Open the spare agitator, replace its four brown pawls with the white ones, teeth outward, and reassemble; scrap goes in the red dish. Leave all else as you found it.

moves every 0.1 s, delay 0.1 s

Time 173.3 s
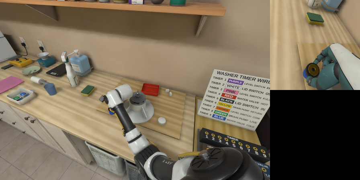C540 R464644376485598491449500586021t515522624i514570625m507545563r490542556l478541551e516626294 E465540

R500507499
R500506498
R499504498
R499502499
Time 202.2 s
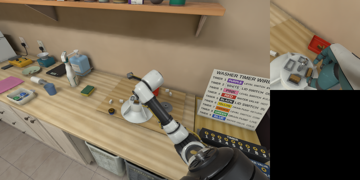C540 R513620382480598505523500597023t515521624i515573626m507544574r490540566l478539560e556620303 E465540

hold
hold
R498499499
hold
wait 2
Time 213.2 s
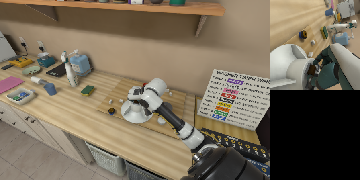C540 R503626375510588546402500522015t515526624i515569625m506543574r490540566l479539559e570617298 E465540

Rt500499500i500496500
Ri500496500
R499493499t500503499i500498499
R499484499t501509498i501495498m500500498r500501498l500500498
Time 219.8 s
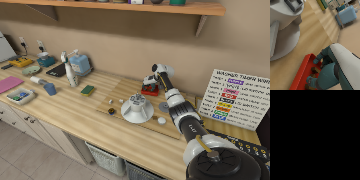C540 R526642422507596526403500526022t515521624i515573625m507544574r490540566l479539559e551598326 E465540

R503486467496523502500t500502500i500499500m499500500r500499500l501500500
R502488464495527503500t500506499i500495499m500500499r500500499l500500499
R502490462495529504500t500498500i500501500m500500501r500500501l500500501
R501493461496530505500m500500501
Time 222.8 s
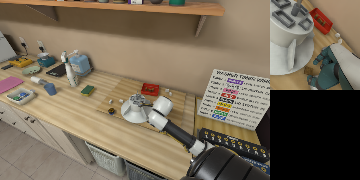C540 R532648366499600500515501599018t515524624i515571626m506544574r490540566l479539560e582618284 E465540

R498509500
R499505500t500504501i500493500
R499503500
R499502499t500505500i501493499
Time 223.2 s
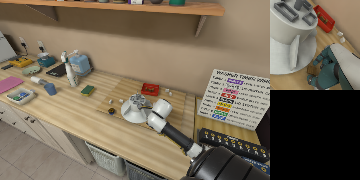C540 R532651366499600500515500599015t515526625i515567626m506544574r490540566l479539560e580619282 E465540

Rt500506500i501493500
Rt500505500i501494500
Rt500501499i500498499
R499500500t500505498i500494497m500500499r500500499l500500499
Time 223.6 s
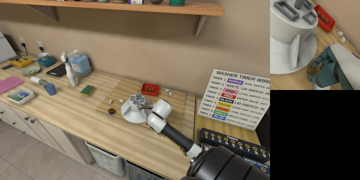C540 R532651366499600500515500599008t515530625i516562626m506544574r490540566l479539560e580620282 E465540

Rt501510497i501491497m500500497r500500497l501500497
R499494500t501512497i502489497
R499486499m500500497r500500497l501501497
R500478507m500500497r500500497l501500497
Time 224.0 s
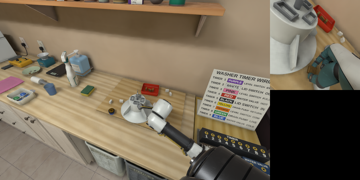C540 R532649366499600500515500599007t515530624i516561625m506544571r490540563l479539557e581618283 E465540

R502474520m500500497r500500497l500500498
R504476537500501500500t501512497m500500497r500500497l500500498
R507481554500502499500
R508485565500503499500m500500497r500501497l500501498
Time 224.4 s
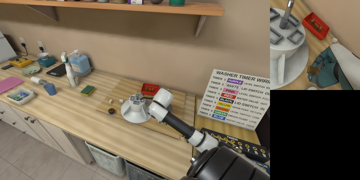C540 R533641377499600500516501599007t515531624i516561625m506544568r490540560l479540554e582613292 E465540

R508488569500503500500
R508492566501503500500t501511497i502489496m500500497l500501498
R509496563501503500500m500500497r499501499
R509499559501503499500
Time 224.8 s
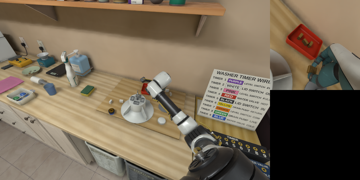C540 R537638404499600499520501598007t515531624i516561625m507544564r491541557l479541552e566613307 E465540

R507502551501502499500
R505504544502502499500i501489497m500501500r500501499l500501499
R504507531
R502509518
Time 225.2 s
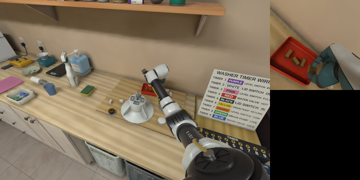C540 R541640427499600499523501597007t515531624i516561625m507545563r490542556l478542551e545603323 E465540

R501507507
R500502501
hold
R499498498500500500500
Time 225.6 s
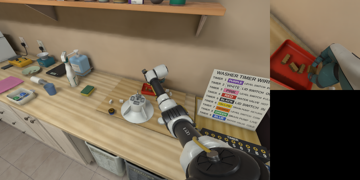C540 R541642429500600500523500597007t515531624i516561626m507545563r490542556l478542551e543602325 E465540

hold
hold
hold
R500498498
R501498497
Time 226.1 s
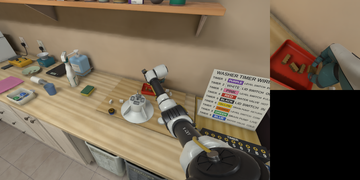C540 R541642429500600499523501597007t515531624i516561626m507545563r490542556l478542551e542602325 E465540

R502497497
hold
hold
hold
R500505498
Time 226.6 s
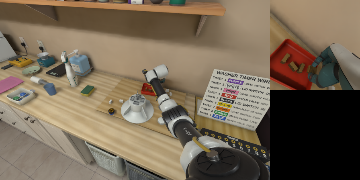C540 R541642429500600499523501597007t515531624i516561626m507545563r490542556l478542551e543602325 E465540

R500512498501500500500
R500516497
R499516498
R499511498
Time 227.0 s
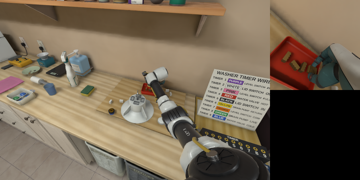C540 R541647429500600500523500597007t515531624i516561626m507545563r490542556l478542551e543603324 E465540

R499505498
R500502498
hold
hold
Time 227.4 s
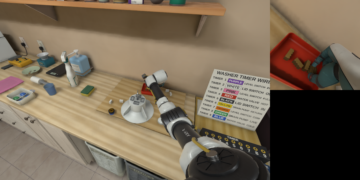C540 R541651429500600500523500597007t515531624i516561625m507545563r490542556l478542551e542603324 E465540

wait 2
Rt501505498i501494498
R500498498t500501500i500500501
Rt500498500i500502500
Rt500496500i500504500
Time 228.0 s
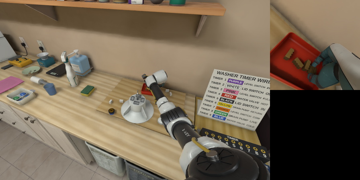C540 R541651429500600500523500597009t516529624i516562626m507545563r490542556l478542551e542603324 E465540

Rt500494500i500507499m500500502r500499502l500499501
Ri499508500m500501504r500497503l501497503
Rt500498500i499507500m500498508r500499506l500499504
R500497498i499503500m500498508r500500504l500499503
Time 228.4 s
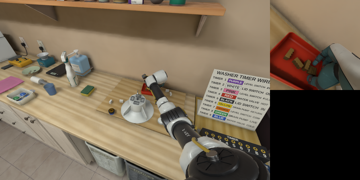C540 R541651429500600500523500597018t515524624i516570625m507545568r490540560l478540553e542603324 E465540

R500496498t499500500i499501500r500500503l501499505
Rt500502500m500500503r500500505l501499505
Rt500506499i500495499m500500501r500500503l501500503
Rt500501500i500499500m500501501r500500503l500500502
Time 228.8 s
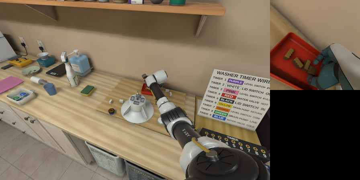C540 R541650429500600500523500597017t515525624i515571625m507543573r490540565l479539559e542603324 E465540

Rt500498500i500499500r500500501
hold
R499496498
R499488498
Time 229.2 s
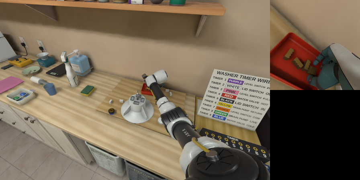C540 R541650429500600500523500597017t515525624i515569625m507544574r490540566l479539560e542603324 E465540

R499480498t500496500i500503500
R492475496
R482476492i500503500
R463480485500501500500
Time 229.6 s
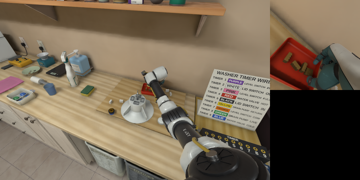C540 R539643428500600500523500597022t515521624i515572625m507544574r490540566l479539560e543603324 E465540

R447484480500502500500
R436489477500503500500
R435492476500503500500
R435495476499503500500
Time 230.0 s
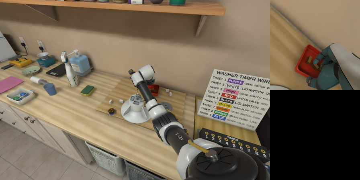C540 R514638419500600501527499596023t515521624i515573625m507544574r490540566l479539560e529609319 E465540

R435496476499503500500
R435498476500503500500
R435500476500503500500
R434502475500503500500
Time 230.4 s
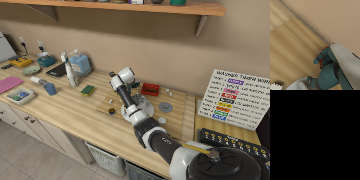C540 R491637410500600500530500595023t515521624i515573625m507544574r490540566l479539560e514610315 E465540

R436503476500503500500
R442507478
R451508482500501500500
R467510487500501500500
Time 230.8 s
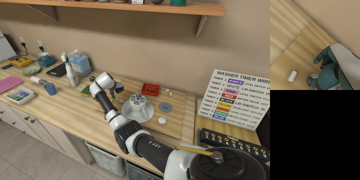C540 R466640401500600500534500594023t515521624i515573625m507544574r490540566l479539560e497606309 E465540

R481509492
R493506496
hold
R500498499
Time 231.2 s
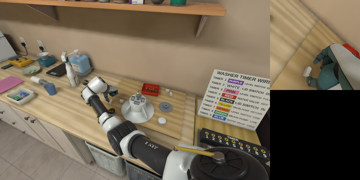C540 R459643399500600500534500594023t515521624i515573625m507544574r490540566l479539560e491604306 E465540

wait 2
R500503499500502500500
R500508499500503500500
R500511499
R500510499
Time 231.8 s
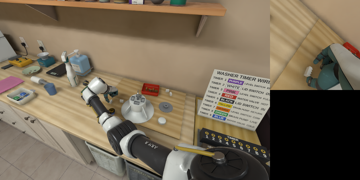C540 R459645399500600500536500593023t515521624i515573625m507544574r490540566l479539560e491603307 E465540

R501508499
R500505499t500505500i500496500
R500502498
R500500498t500505500i500495500
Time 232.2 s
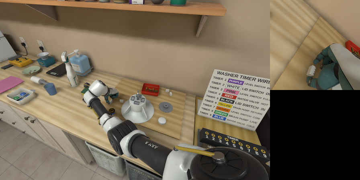C540 R459650399500600500537500593021t515522624i515572625m507544574r490540566l479539560e491604307 E465540

Rt500504500i500495500
Rt500503500
Rt500503500i500495500
Rt500501500i500498500
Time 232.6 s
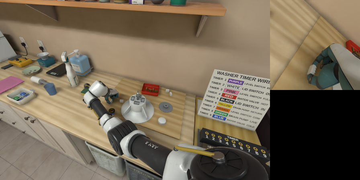C540 R459650399500600500537500593013t515527624i515566626m507544574r490540566l479539560e491604306 E465540

Rt500505499i501495499m500500499r500500499l500501499
R500494499t501509497i502491497m500500497r500500497l501500497
R502487499t501511497i502489497l501500497
R508479500500494500500t501512497i501489497m500500497r500500497l501501497
R517474502500484500500m500500497r500500497l501500497
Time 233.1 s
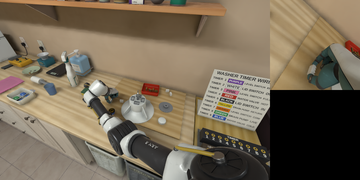C540 R460647399500600500536500593011t515528624i516565625m507544571r490540563l479539557e492605306 E465540

R524472503500475500500m500500497r500500497l500500498
R527473505501469500500t501511497m500500497r500500497l500500498
R528475504500467500500
R529476503500467500500m500500497r500501497l500501498
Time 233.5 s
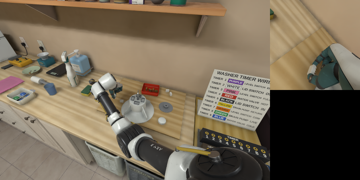C540 R468638401500600500506500600011t515529624i515565625m507544568r490540560l479539554e501611307 E465540

R529477501500466500500
R530478499500466500500m500500497l500501498
R530479496500466500500r499501499
R531480493500466500500
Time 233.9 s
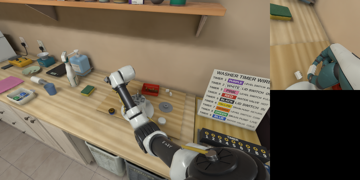C540 R480629402500600500459500591011t515529624i515565625m507544565r490541557l479541552e517613313 E465540

R532482490500466500500
R531484487499467500500m500501499r500501499l500501499
R531487484499467500500
R529490482499468500500
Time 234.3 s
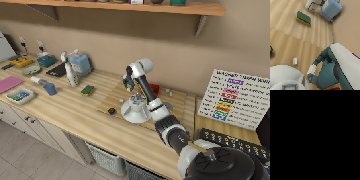C540 R494622398500600501418500557011t515529624i515565625m507545563r490542556l478541551e543608320 E465540

R527494481499472500500
R525499482499479501500
R518504487499488501500
R510508493499495500500
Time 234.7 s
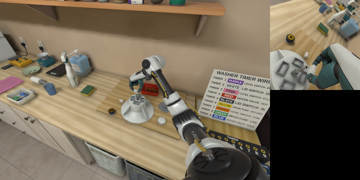C540 R504620392500600501404500526011t515529624i515565625m507545563r490542556l478542551e556603321 E465540

R502507498
hold
R499500499500500500500
hold
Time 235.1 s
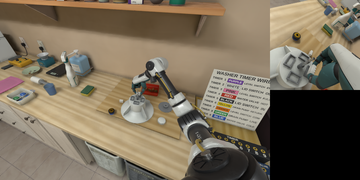C540 R506623391500600500402500522011t515529624i515565625m507545563r490542556l478542551e559603320 E465540

hold
R501499499
R501500499
R501502499
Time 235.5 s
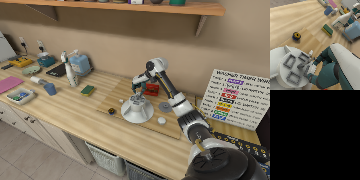C540 R506623391500600500402500522011t515529624i515565625m507545563r490542556l478542551e559603320 E465540

R500503499
R500504499
R500504498
R500502498
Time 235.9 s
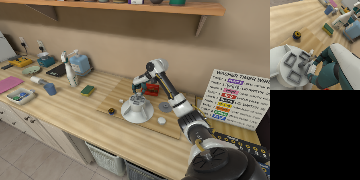C540 R507625391500600500402500522011t515529624i515565625m507545563r490542556l478542551e559604319 E465540

R499500498
R499499499
R500499499
hold
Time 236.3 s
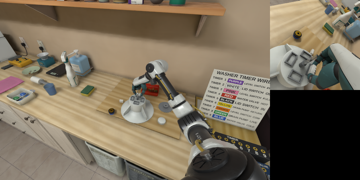C540 R507626391500600500402500522011t515529624i515565625m507545563r490542556l478542551e559604319 E465540

hold
Rt500505499i501494499
R499497498t500499500i500499500
Rt500498500i500502500
Rt500496500i500504500
Rt500495500i500506500m500499503r500499502l500499501
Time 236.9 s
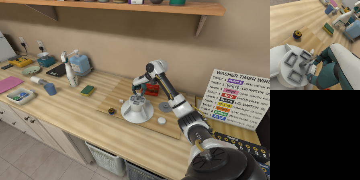C540 R507626391500600500402500522014t515527624i515567626m507545563r490542556l478542551e559604319 E465540

Rm500499506r500497503l501498505
Ri500502500r500499506l500499504
R500494499m499500506r500499504l501498504
R500487499m499500505r500500503l501499504
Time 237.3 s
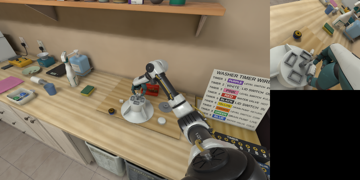C540 R507626391500600500402500522021t515522624i515572626m507544568r490540560l478540554e559604319 E465540

R497481502501504500500t500502500i500497499m500500505r500500505l501499504
R492480508501510500500t500507499i501492498m500500502r500501503l500500502
R487485514500518500500t500504500i500495500m500500502r500500503l500500502
R482492519500526500500t500500501i500500501r500500501
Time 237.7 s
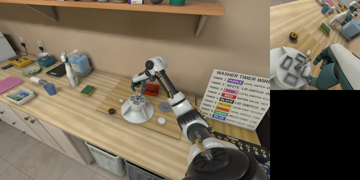C540 R505620393500600501404500528017t515525624i515568625m506544573r490540565l479539559e557603321 E465540

R479499520500532500500t500502500i500499500m500499500l501500500
R476505518500535500500t500501500i500499500m500500501
R476511513501535500500t500504499i500496499m500500499l500500499
R475515508501534500500t500499500i500502500m500501500l500501500
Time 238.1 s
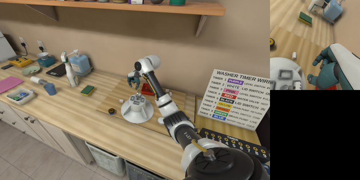C540 R497620401500600499424500565013t515527624i516566625m506543574r490540566l479539559e542607321 E465540

R476519503501534500500t500503500i500498500m500500499r500500499
R476522499500535499500t501507499i501494499m500500497r500500497l500501498
R478524496500535499500t501510498i501490498
R478524494501535499500t499497501i499503501m500500502r500500501l500499501
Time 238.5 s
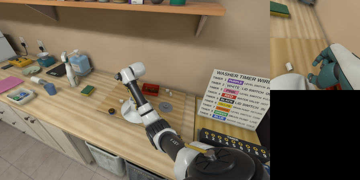C540 R488628403499600500464500593008t515531624i516564625m506544573r490540565l479540559e524613314 E465540

R481523494501531499500m500500502l500500501
R482523494501527500500t499493501m500500502l500500501
R487520496501520500500t500497500m500500501l500500501
R492516497500512500500
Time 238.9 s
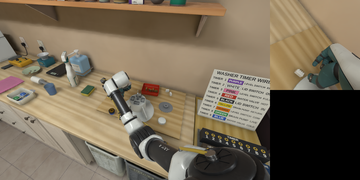C540 R479639402499600500512500599012t515528624i515566626m507544574r490540566l478540559e507615307 E465540

R497510498
R499504498
hold
hold
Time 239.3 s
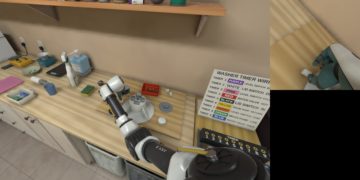C540 R478643401500600500519500598012t515528624i515566626m507543574r490540566l478539560e506614306 E465540

R500503498
R500509497500499499500
R501512497
R500511498
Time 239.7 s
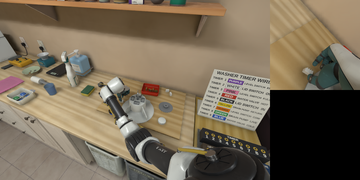C540 R478646401500600500518500598012t515528624i515566626m507543574r490540566l478539560e506615305 E465540

R500508499
R500504499t500505500i500494500
R500502499
Rt500505500i501493500
